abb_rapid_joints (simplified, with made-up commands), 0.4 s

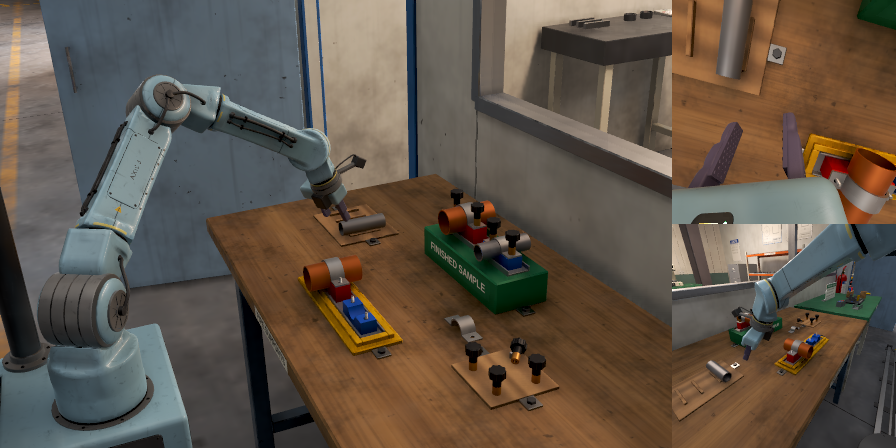R joints -59 51 -47 88 43 42 134, 625 324 104, 40 13 -91, 44 -89 7, 49. Torso joints 530. Base. Camera 102 -1126 774, 30 86 -41, 93 -35 -6
MoveAbsJ [-59.2,50.8,-47.4,88.4,42.9,42.1,134.0], v10, fine, tool0;
g_MoveTo 49.5;
Set_torso [529.9];
Set_base [0.0,0.0,0.0];

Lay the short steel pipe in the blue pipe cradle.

MoveAbsJ [-67.9,67.5,-64.2,73.1,43.9,47.4,172.1], v300, fine, tool0;
Set_base [0.0,-0.1,0.0];
